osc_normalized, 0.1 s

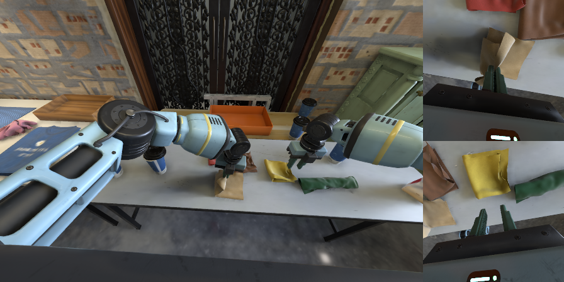R 524 -325 140, 0 0 -100, 0 -100 0, 30. L 492 -41 94, 1 10 -100, -9 -99 -10, 2. Base. Head 3 45. Camera 161 4 630, 71 4 -71, 5 -100 0

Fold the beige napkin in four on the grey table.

[0.000, 0.000, 0.000, 0.000, 0.000, 0.000, 0.45, -0.003, -0.069, -0.062, 0.031, -0.004, 0.000, 1.00, 0.000, 0.000, 0.000, 0.000, 0.000]
